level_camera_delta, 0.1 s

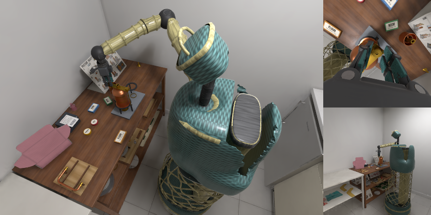R -381 803 875, 0 100 0, -8 0 100, 32. Base. Camera 1091, -1 78 62, 100 1 0

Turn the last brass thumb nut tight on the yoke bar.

R500500500500500500468 B500500500
